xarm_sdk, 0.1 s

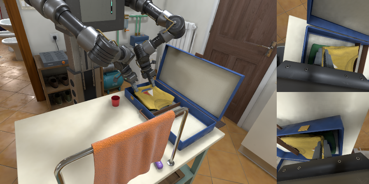R 323 121 66, 32 33 -89, -94 24 -25, 7. L 351 258 68, 32 28 -91, 94 -24 25, 8. Base. Camera 928 -530 624, -56 63 -54, 71 70 7
right.set_servo_cartesian([322.8, 121.2, 66.5, -164.3, 22.7, -98.2])
right.set_gripper_position(56)
left.set_servo_cartesian([351.3, 258.4, 67.5, 164.4, -19.7, 81.3])
left.set_gripper_position(59)
base.move(0.0, 0.0, 0.0)

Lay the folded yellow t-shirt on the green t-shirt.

right.set_servo_cartesian([310.4, 123.7, 62.3, -164.2, 22.7, -98.2])
right.set_gripper_position(35)
left.set_servo_cartesian([339.6, 261.6, 63.3, 164.4, -19.8, 81.3])
left.set_gripper_position(42)
